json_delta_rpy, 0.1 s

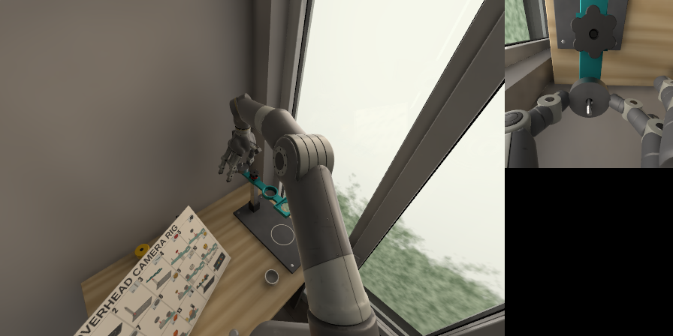R 729 254 239, 3 5 -100, -69 72 1, 50, tips 0 -37 176, 30 94 176, 0 36 178, -30 95 176. Base. Camera 25 162 831, 76 5 -65, 7 -100 0

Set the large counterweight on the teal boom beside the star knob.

{"arm": {"position": {"x": -0.3, "y": -0.4, "z": 0.1}, "grip": 0.35, "thumb": {"thumb_x": 0.0, "thumb_y": -1.4, "thumb_z": 0.1}, "middle": {"middle_x": 0.0, "middle_y": 1.4, "middle_z": -0.2}}}
